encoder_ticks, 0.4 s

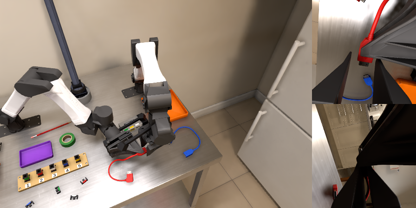R joints 55 44 110 -61 132 93, 466 140 914, 97 22 -3, 4 -1 100, 8. L joints 14 36 62 84 89 108, 469 156 921, -3 -1 -100, -100 -8 3, 38. Camera 871 10 1601, -63 29 -72, 42 91 0
2676,2545,3301,1352,3553,3106,8,2202,2456,2753,3004,3063,3279,38

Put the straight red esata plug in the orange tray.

2676,2545,3301,1351,3553,3106,4,2202,2456,2753,3006,3062,3275,16
